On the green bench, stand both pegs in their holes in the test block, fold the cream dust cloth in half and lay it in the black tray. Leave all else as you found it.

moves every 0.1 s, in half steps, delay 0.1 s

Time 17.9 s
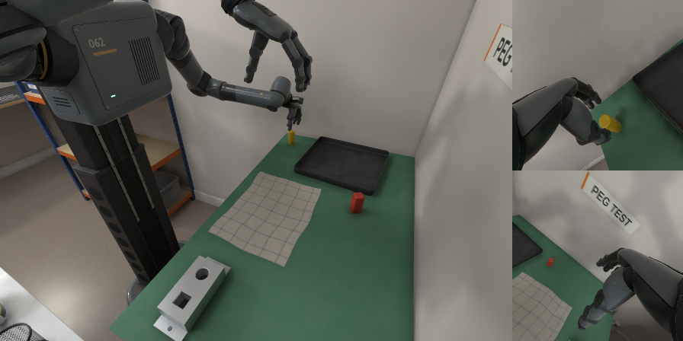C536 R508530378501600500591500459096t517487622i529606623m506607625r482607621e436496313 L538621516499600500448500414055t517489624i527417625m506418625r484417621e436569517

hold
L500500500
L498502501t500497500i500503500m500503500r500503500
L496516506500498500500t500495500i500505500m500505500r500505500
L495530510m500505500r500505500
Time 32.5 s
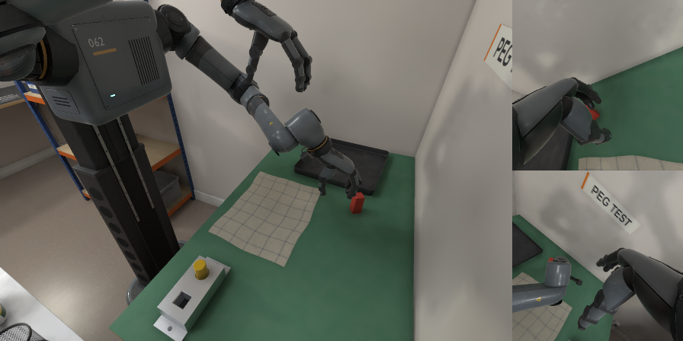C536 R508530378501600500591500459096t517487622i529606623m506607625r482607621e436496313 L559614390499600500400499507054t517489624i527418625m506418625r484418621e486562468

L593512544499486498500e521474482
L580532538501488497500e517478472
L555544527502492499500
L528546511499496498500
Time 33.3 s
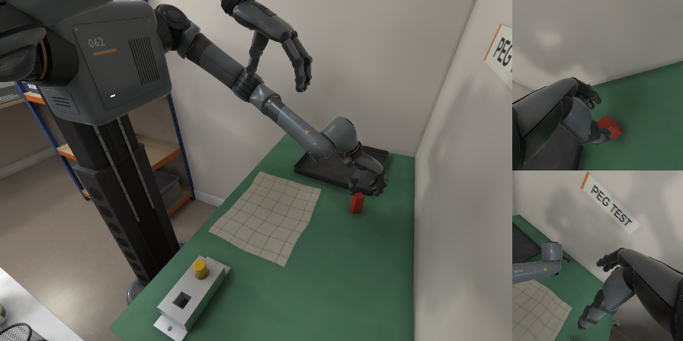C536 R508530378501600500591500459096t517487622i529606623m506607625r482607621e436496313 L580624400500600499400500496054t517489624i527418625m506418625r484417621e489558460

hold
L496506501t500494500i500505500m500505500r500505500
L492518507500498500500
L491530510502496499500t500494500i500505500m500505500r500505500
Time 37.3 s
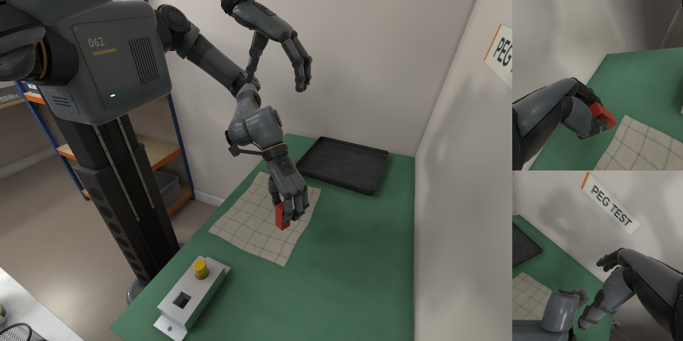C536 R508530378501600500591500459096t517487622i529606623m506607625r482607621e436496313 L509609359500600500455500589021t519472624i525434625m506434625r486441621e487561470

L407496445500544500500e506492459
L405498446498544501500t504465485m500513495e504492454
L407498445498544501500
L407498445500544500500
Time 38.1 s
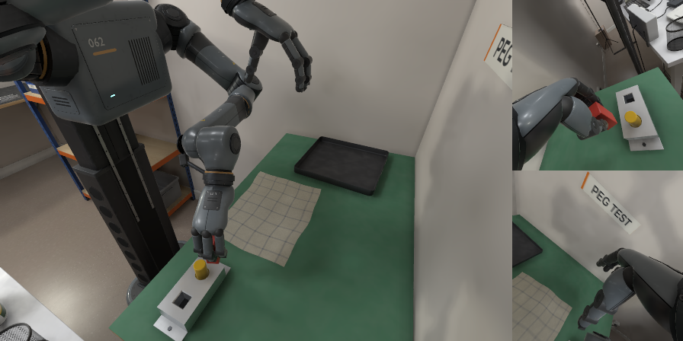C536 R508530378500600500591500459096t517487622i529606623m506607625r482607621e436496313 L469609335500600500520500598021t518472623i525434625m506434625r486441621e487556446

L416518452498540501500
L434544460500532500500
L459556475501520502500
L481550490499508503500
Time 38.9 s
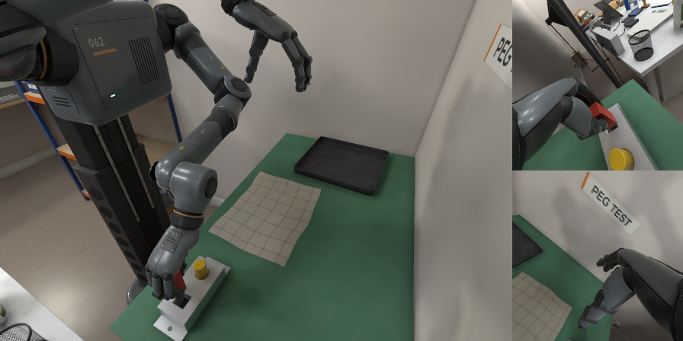C536 R508530378501600500591500459096t517487622i529606623m506607625r482607621e436496313 L454622326499600500544500590021t518472623i525434625m506434625r486441621e479557432

hold
L501500497500502500500t504466485m500514494
L505502496500506500500
L507504495500506500500
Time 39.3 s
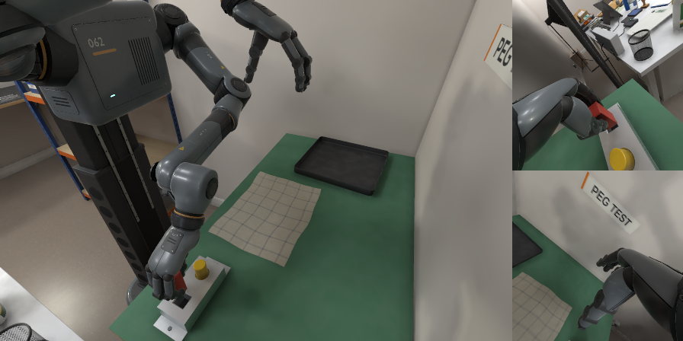C536 R508530378501600500591500459096t517487622i529606623m506607625r482607621e436496313 L454622325499600500545500589021t517472623i525434625m506434625r486441621e479556431

L506506493500508500500
L504508494
L501508497500504500500
L500510500
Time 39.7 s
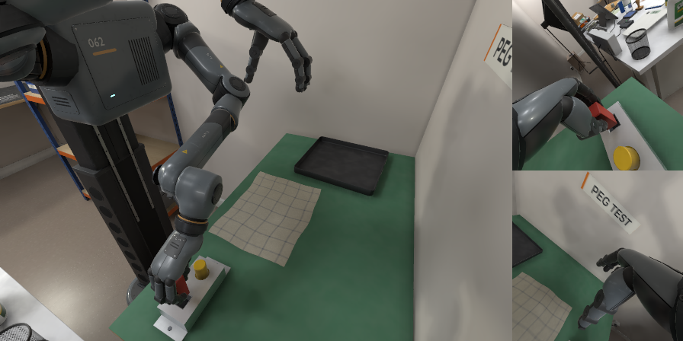C536 R508530378501600500591500459096t517487622i529606623m506607625r482607621e436496313 L456624324499600500549500587021t517472623i525434625m506434625r486441621e478556430

L500510500
L500510500
L498510501
L498510501
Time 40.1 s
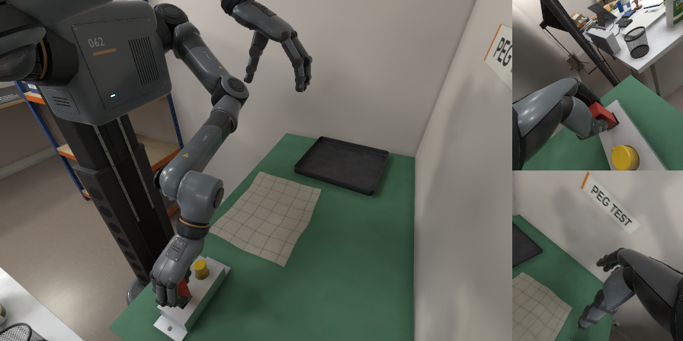C536 R508530378501600500591500459096t517487622i529606623m506607625r482607621e436496313 L456626324499600500549500587021t517472623i525434625m506434625r486441621e477556429

L500510500
L500510500
L500512500
L501514502
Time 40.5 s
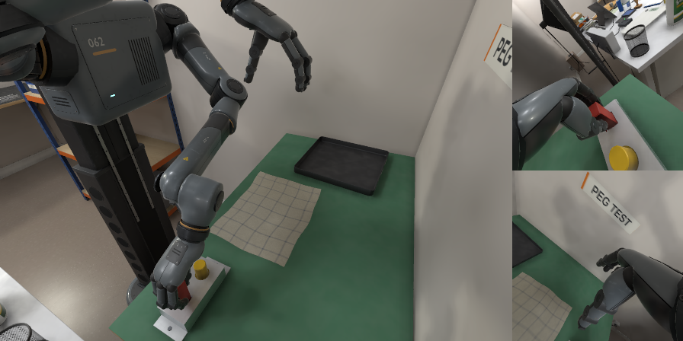C536 R508530378501600500591500459096t517487622i529606623m506607625r482607621e436496313 L455628324499600500549501587021t517472623i525434625m506434625r486441621e476557429

L501514502
L501512502
L499512503e502494495
L499512503e504490494
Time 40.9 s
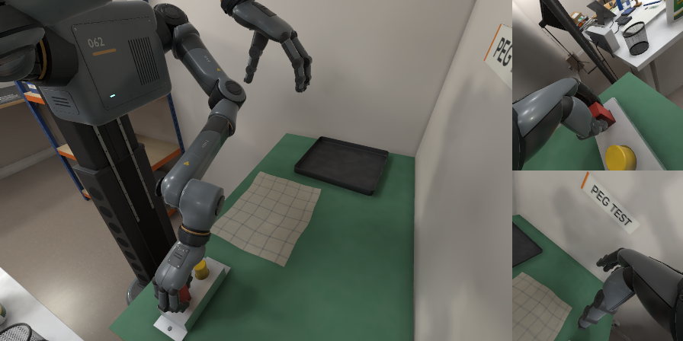C536 R508530378501600500591500459096t517487622i529606623m506607625r482607621e436496313 L455631324499600500549501587021t517472623i525434625m506434625r486441621e475557428

L499510503e504490494
L497512503e502492493
L499512503e502492493
L497512503e502492493
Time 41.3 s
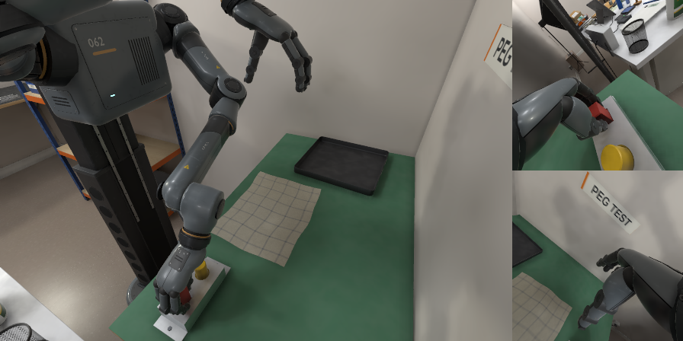C536 R508530378501600500591500459096t517487622i529606623m506607625r482607621e436496313 L456633324499600500549501587021t517472623i525434625m506434625r486441621e476555427

L497512503e502492493
L497510503e502494493
hold
L499498503
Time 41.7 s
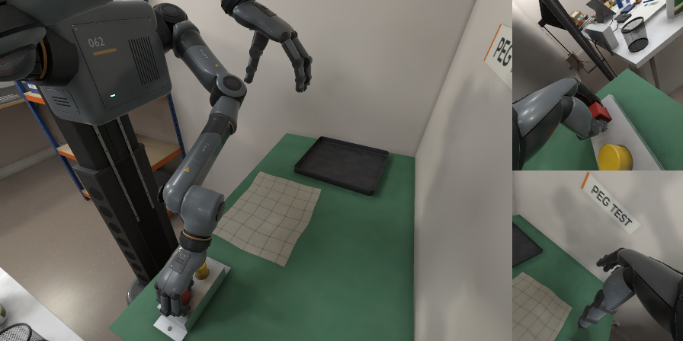C536 R508531378501600500591500459096t517487622i529606623m506607625r482607621e436496313 L456634324499600499549501587021t517472623i525434625m506434625r486441621e476553426

hold
hold
hold
hold
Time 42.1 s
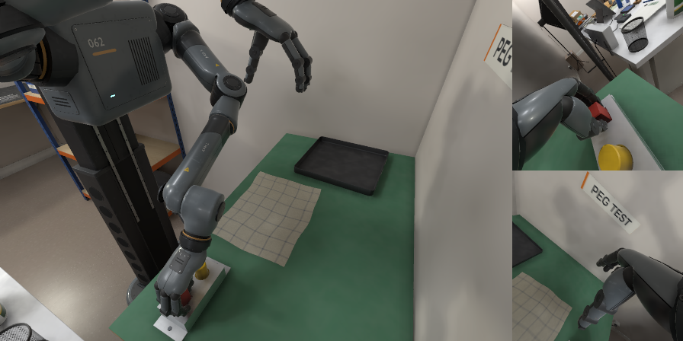C536 R508530378501600500591500459096t517487622i529606623m506607625r482607621e436496313 L456634324499600500549501587021t517472623i525434625m506434625r486441621e476553426

hold
L497500503t502482495i499512497m500507498
Lt500499500i500501500m500501500
L497498503t500501500i500499500m500499500r500499500e505488496
Lt500501500i500499500m500499500r500498500e508484493
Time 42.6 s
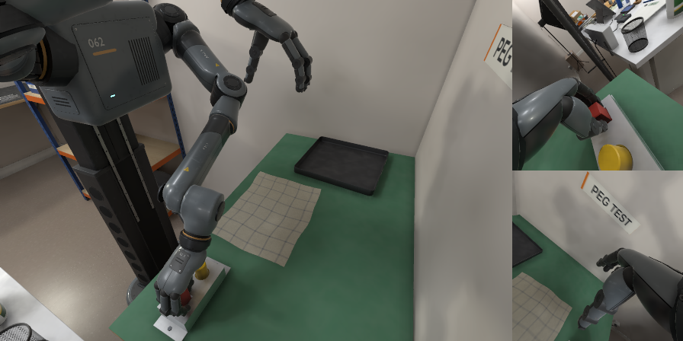C536 R508530378501600500591500459096t517487622i529606623m506607625r482607621e436496313 L456634324499600499549501587025t517474624i525432625m506433625r486440621e477552425

L497498503t500501500i500498500m500498500r500497500
L499494503t500502500i500498500m500498500r500496500
L499478503t500508499i501492499m500492499r499488500
L500458500t500511500i501489499m500489499r499488500
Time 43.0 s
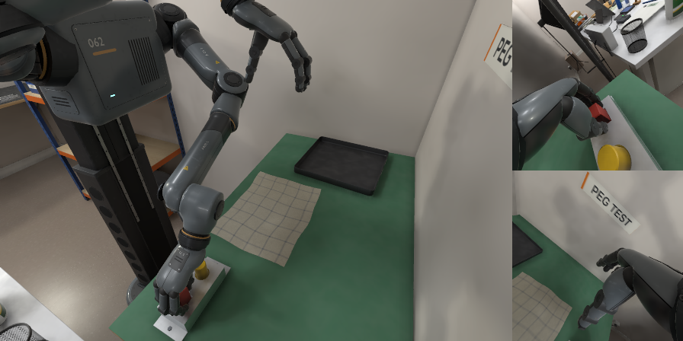C536 R508530378501600500591500459096t517487622i529606623m506607625r482607621e436496313 L455632324499600499549501587032t517477623i526428625m506429625r486434621e479551426

L503434501i501492500m500492500r499489500
L503420501i500497500m500496500r499492500
L501434502502500499500
L500454500
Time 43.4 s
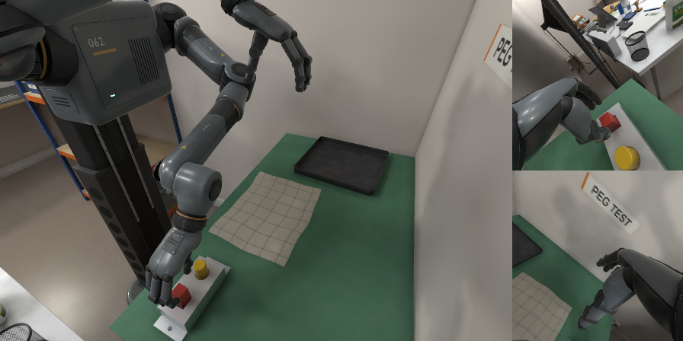C536 R508530378501600500591500459096t517487622i529606623m506607625r482607621e436496313 L456617324500600500549501587048t517486624i526421625m506421625r485422621e485545428

L500476500
hold
hold
hold
Li500499500
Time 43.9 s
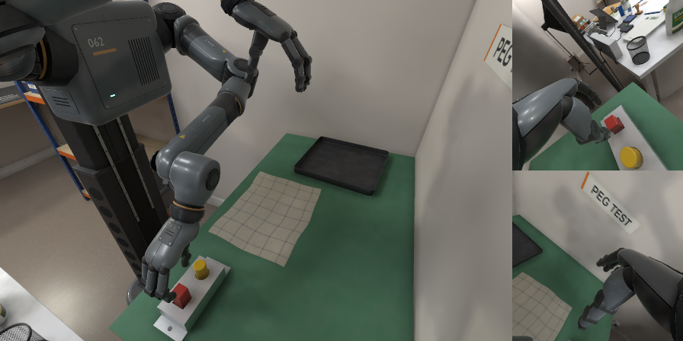C536 R508530378501600500591500459096t517487622i529606623m506607625r482607621e436496313 L456614324499600500549500587049t517486624i526421625m506421625r485421621e485544428

Lt500506501i501492502m500496501r500506498
Lt500516500i501484501m500487501r502523488
Lt500522499i502478499m500478501r502534469
Lt500520497m500478499r502530456
Li501490498r500514461
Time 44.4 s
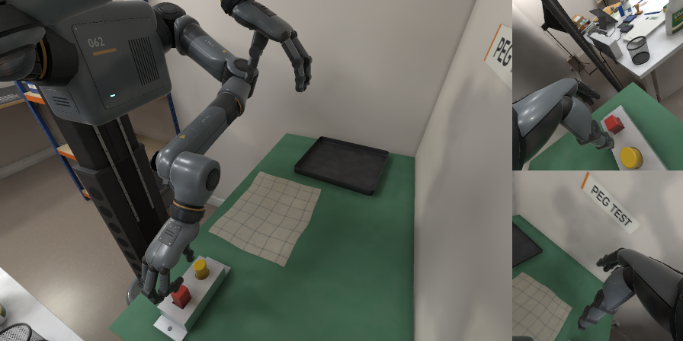C536 R508530378501600500591500459096t517487622i529606623m506607625r482607621e436496313 L456614324499600500549500587092t516508623i529398625m506399626r487456589e485544428

hold
Li500498499r500500492
Lm500499500r500500497
hold
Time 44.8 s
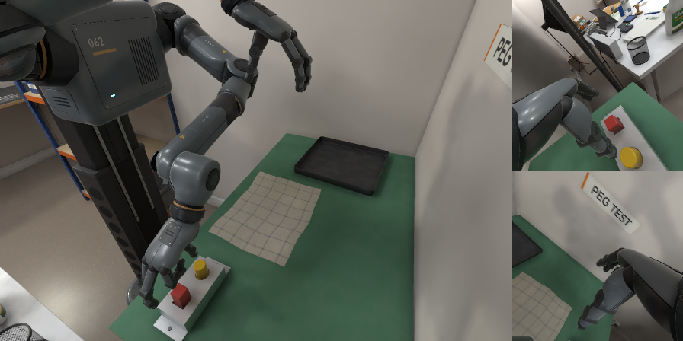C536 R508530378501600500591500459096t517487622i529606623m506607625r482607621e436496313 L456614324499600500549500587096t516512621i529397624m506394625r487460568e485544428

hold
Rr500499500
Rr502480501
Rr504449488
Rr505438458
Rr503459449
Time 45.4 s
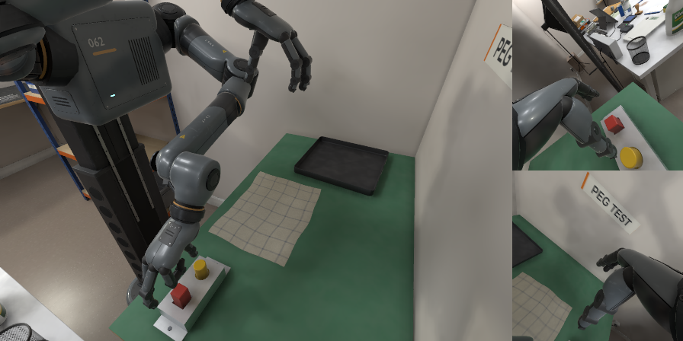C536 R508530378501600500591500459096t517487622i529606623m506607625r486567616e436496313 L456614324499600500549500587096t516513621i529398625m506393625r487460567e485544428

Rr500486462
hold
Rr500500495
hold
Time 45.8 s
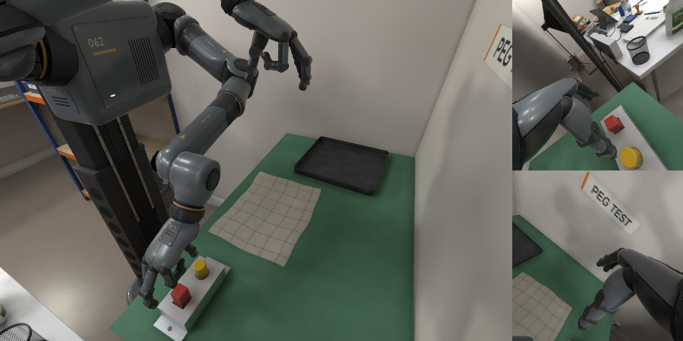C536 R508530378501600500591500459096t517487622i529606623m506607625r487540568e436496313 L456614324499600500549500587096t516513621i529398625m506393625r487460567e485544428

hold
B500500503
B500500512
B500500526
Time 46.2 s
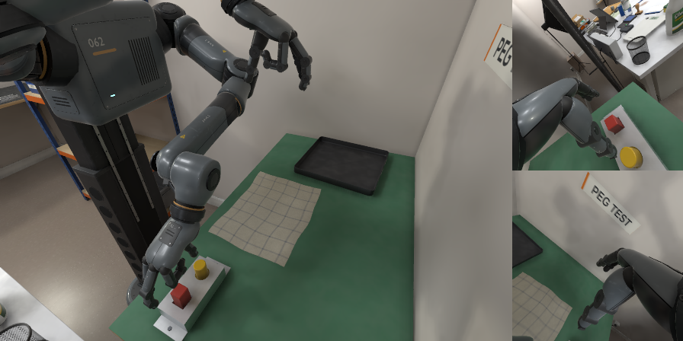C536 R508530379501600501592500460096t517487622i529606623m506607625r487540567e437496314 L457614325499600500548500588096t516513621i529398625m506393625r487460567e485544429

R501500504 B500500540
B500500552
R503500508 L504498505 B500500562
B500500569
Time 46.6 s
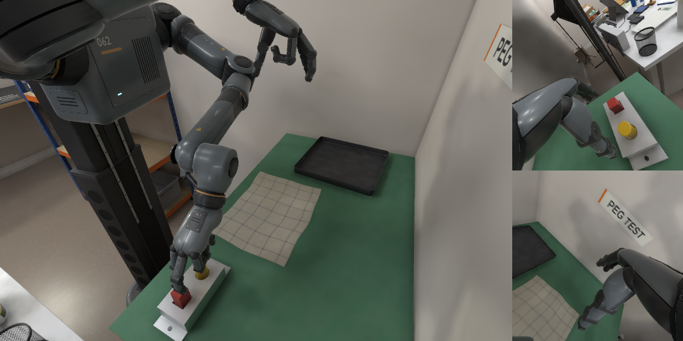C536 R514530398500600501597500474096t517487622i529606623m506607625r487540567e453496322 L471614336499600500535500594096t516513621i529398625m506393625r487460567e484544443

B500500573
B500500574
B500500573
B500500570
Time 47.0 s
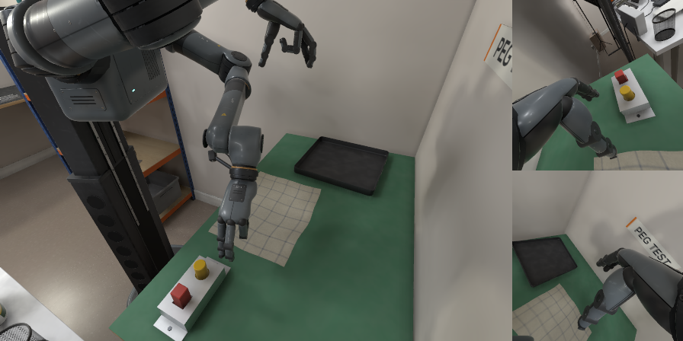C536 R517530422500600501600500493096t517487622i529606623m506607625r487540567e470496334 L487614353499600500516500599096t516513621i529398625m506393625r487460567e480544458

B500500563
B500500554
B500500542
B500500529
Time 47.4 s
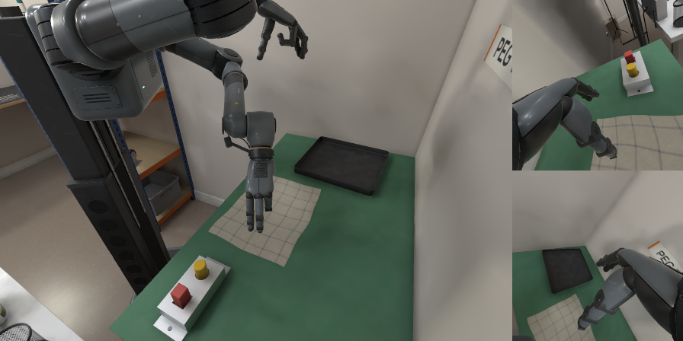C536 R515531448500600500599500513096t517487622i529606623m506607625r487540567e488496354 L499614374499600500496500600096t516513621i529397625m506393625r487460567e470544478

R500500494 L499500496 B500500515
L498500494 B504500504
B514500501
B528500503
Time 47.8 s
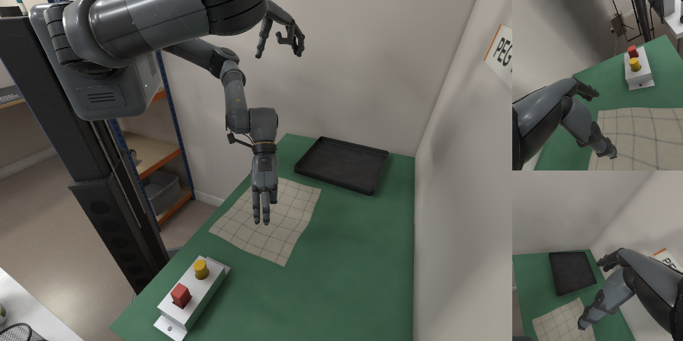C536 R515530450501600501599499516096t517487622i529606623m506607625r487540567e492496357 L502613376500600500493500600096t516513621i529397625m506393625r487460567e471544480

B540500506
B549500508
B551501510
B549501509
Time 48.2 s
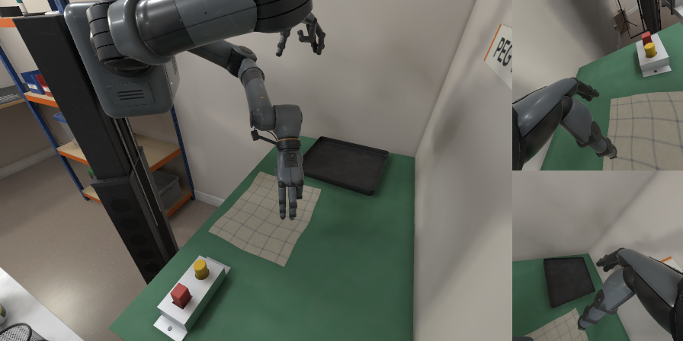C536 R537531457500600501598500518096t517487622i529606623m506607625r487540567e514496363 L524614383499600500491500600096t516513621i529397625m506393625r487460567e489544485

R493496498 B541500506
B530500502
B517500502
hold
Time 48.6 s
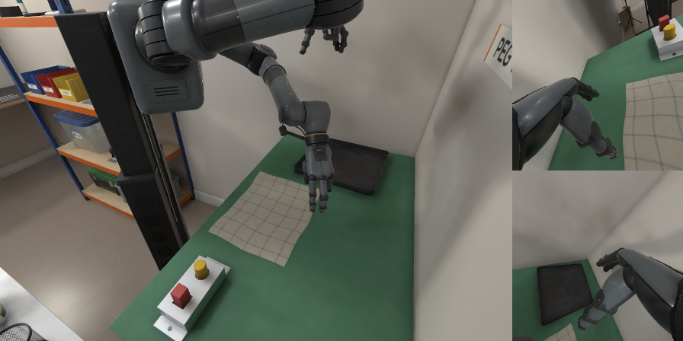C536 R549531461500600501598500519096t517487622i529606623m506607625r487540567e526496366 L538614387499600500490500599096t516513621i529397625m506393625r487460567e501544488

hold
hold
hold
hold
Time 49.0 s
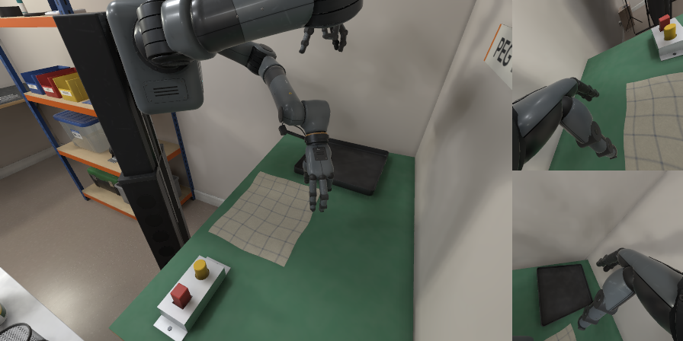C536 R548530461500600501598499519096t517487622i529606623m506607625r487540567e528496367 L537614386500600500490500599096t516513621i529397624m506393625r487460567e502544489

hold
hold
hold
hold
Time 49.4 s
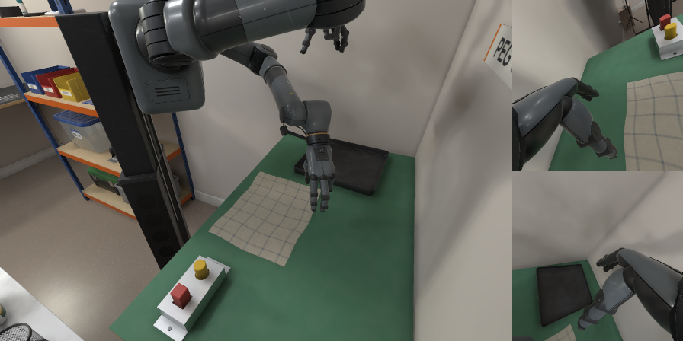C536 R549530461500600501598500519096t517487622i529606623m506607625r487540567e528496367 L537614387499600500490500599096t516513621i529397624m506393625r487460567e502544489

hold
hold
hold
L480500514500508500500t500488502i500503500m500505500
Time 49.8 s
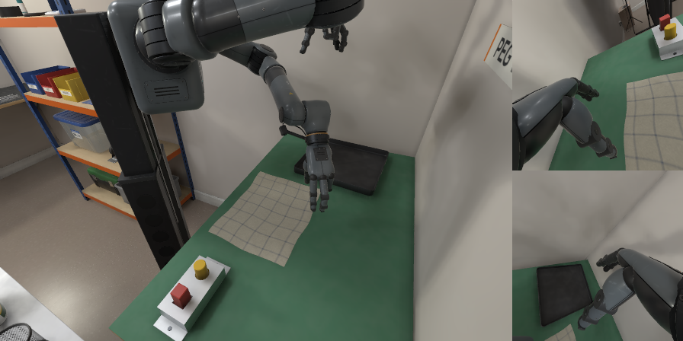C536 R549530461500600501598500519096t517487622i529606623m506607625r487540567e528496367 L537614387499600500490500599096t516513621i529397624m506393625r487460567e502544489

L455500529500516500500i499509500m500511500
L432502542499524498500t500489502i499510500m500512500
L419504553499530498500t500493501i499508499m500511500
L411504559500534500500t500493501i500497500m500501500
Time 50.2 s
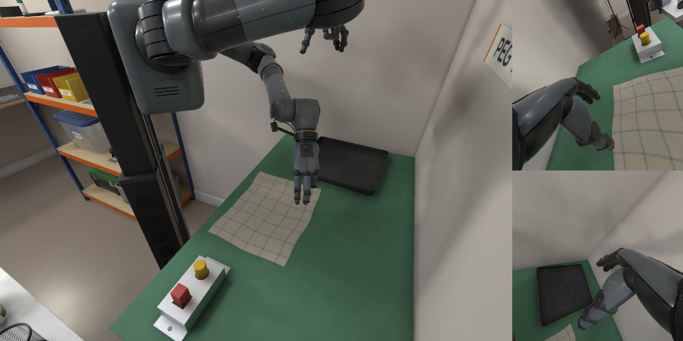C536 R549530461500600501598500519096t517487622i529606623m506607625r487540567e528496367 L524615395501600499506501600076t516500624i528408625m506406625r487460567e501544500

L409504559501534502500t501481500i500502501m500506500r500500498
L409504559503534501500t501500500i500500499m500501500r500500501
L408504557502536499500t501491500i499508500m500508500r500500499
L410504557500534500500t500508499i500501499m500501500r500500501e493484543
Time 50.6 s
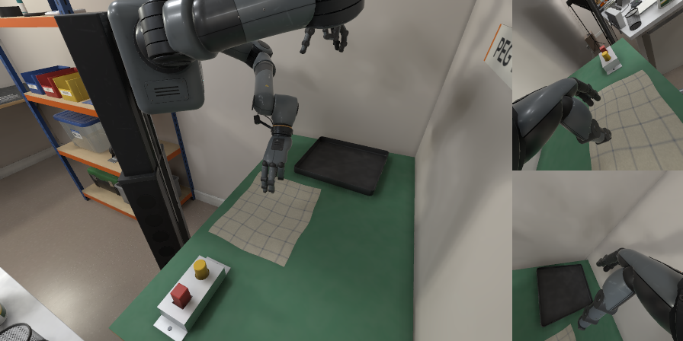C536 R549530461500600501598500519096t517487622i529606623m506607625r487540567e528496367 L504615407501600500532500595064t517491624i528410625m506410625r487460566e498543512

L419504553500532500500
L438504540501524502500
L458504526503516501500
L480502514m500499500
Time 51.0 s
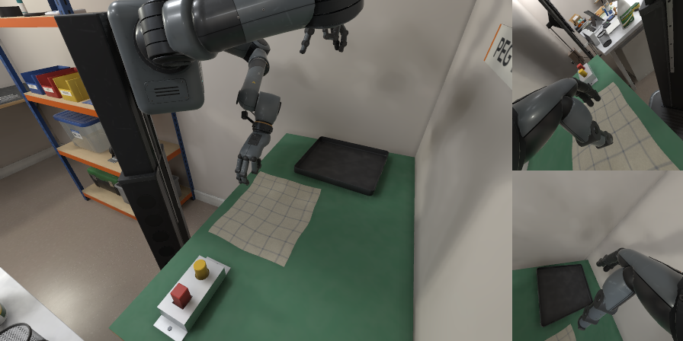C536 R549530461500600501598500519096t517487622i529606623m506607625r487540567e528496367 L490616416501600500548500588069t517496623i528410625m506411625r487460567e497541519

hold
L498500501
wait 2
R498502501501500502500
R493506498502500506500
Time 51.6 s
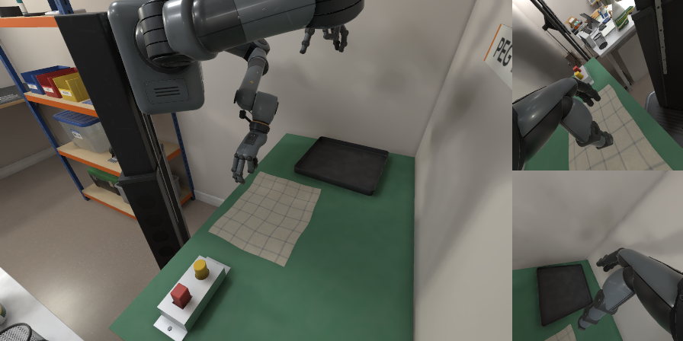C536 R549530461500600501598500519096t517487622i529606623m506607625r487540567e528496367 L489616417500600500549500587070t517496623i528410625m506410625r487460567e497540519

R487510499506500511500
R478516498508500516500
R471520498510500522500e498514484
R465522498513500529500e497518474
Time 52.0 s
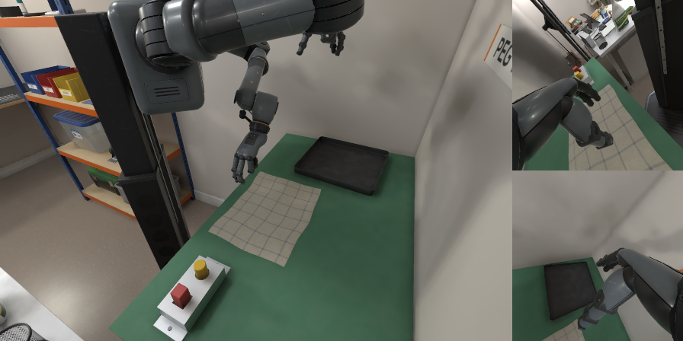C536 R545533461490599505598508520096t517487622i529606623m506607625r487540567e528499364 L489616417500600500549500587070t517496623i528410625m506410625r487460567e497540519

R456520497518500536500e495528470
R447520496522502541500e493532469
R443514496523506545500e491536463
R438506495525508550500e487536466
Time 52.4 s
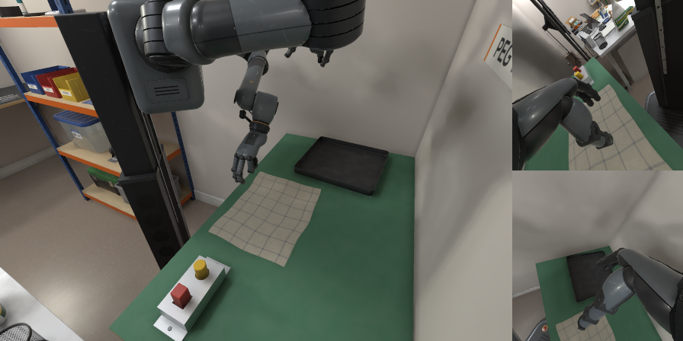C536 R534538461464591519592532522096t517487622i529606623m506607625r487540567e526506357 L489616417500600500549500587070t517496623i528410625m506410625r487460567e497540519

R437498496527510556500e484540457
R438486495529512562500e480542458
R440472494531516567500e474540454
R447462490531520572500e470540449
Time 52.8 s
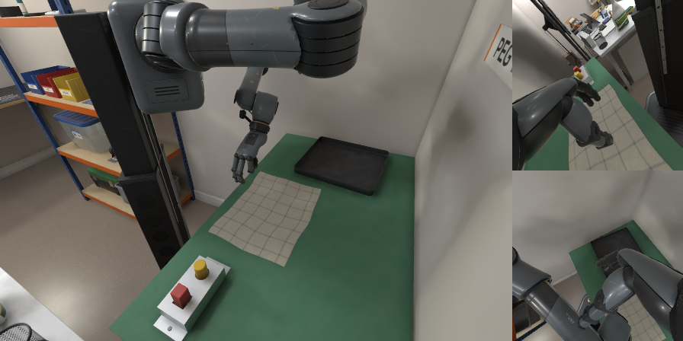C536 R519535461433562540573563525096t517487622i529606623m506607625r487540567e522514348 L489616417500600500549500587070t517496623i528410625m506410625r487460567e497540519

R459450487530524574500e466538449
R475440486529528579500e459542447
R496432482531532583500e452534445
R514432475528534586500e451530448
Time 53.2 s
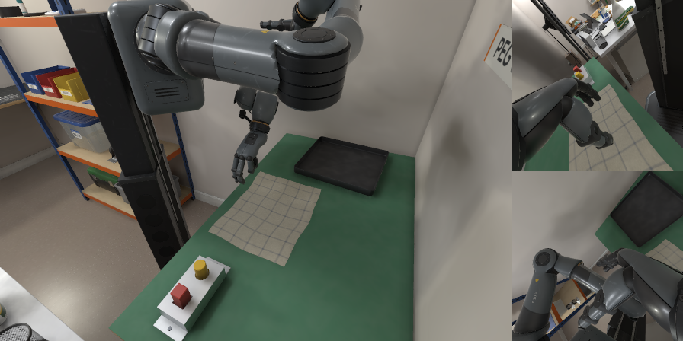C536 R511521459422508563535588532096t517487622i529606623m506607625r487540567e513522336 L489616417500600500549500587070t517496623i528410625m506410625r487460567e497540519

R536434470524536589500e446530447
R558442466524540593500e443524451
R576456459520542595500e440516452
R593476451516542596500e438510455 L500500500
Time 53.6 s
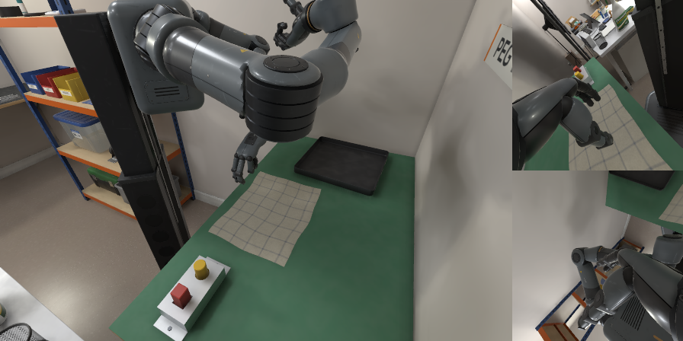C536 R522506452457453577485588545096t517487622i529606623m506607625r487540567e501526325 L489616416500600500549500587070t517496623i528410625m506410625r487460567e497540519

R601498445515542597500e437506457
R607524439512544600500e439496461
R603550434509542599500e440490465
R596576430507542600500e441486468
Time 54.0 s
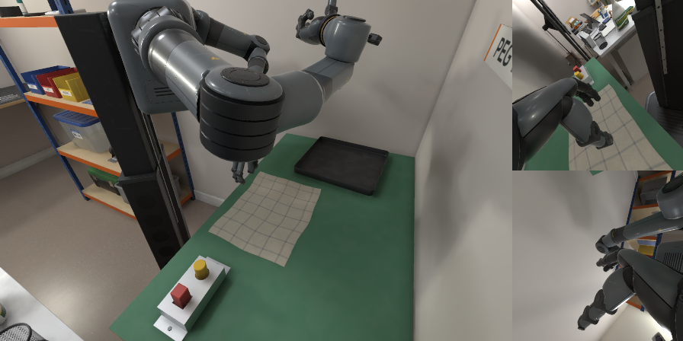C536 R547507439525439575447556564096t517487622i529606623m506607625r487540567e489525317 L489616416500600500549500587070t517496623i528410625m506410625r487460567e497540519

R582598429505540599500e448482475
R565620427503538599500e451476478
R544642424500540604500e453480481
R521676424496542615500e456486484
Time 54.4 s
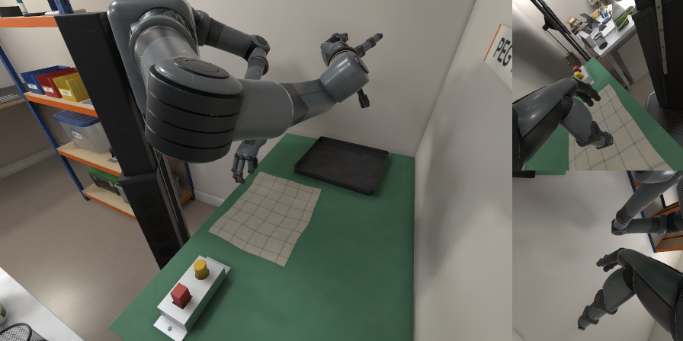C536 R565531423578478558443510581096t517487622i529606623m506607625r487540567e478520312 L489616416500600500549500587070t517496623i528410625m506410625r487460567e497540519

R494694432496542621500e464504490
R471682445495540613500e470526494
R458656456494536598500e471540496
R452630462495534585500e472546500 L500500500
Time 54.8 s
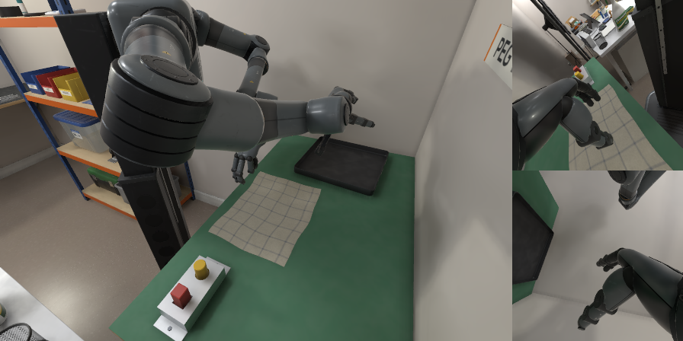C536 R563573408580551532477476594096t517487622i529606623m506607625r487540567e471524311 L489616416500600500549500587070t517496623i528410625m506410625r487460567e497540519

R450612463496536576500e475540501
R447596466495536568500
R444582470495534562500
R445572471495532555500
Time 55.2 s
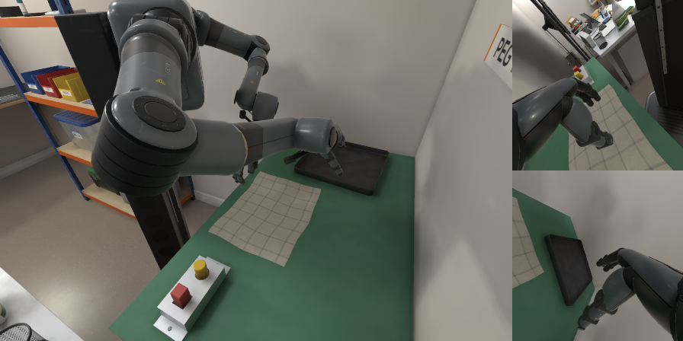C536 R551598400546588514517477596096t517487622i529606623m506607625r487540567e465533311 L489616416500600500549500587070t517496623i528410625m506410625r487460567e497540519

R450560476494530547500
R454550479494526541500
R459540481494522534500
R465530485495520527500e484516504
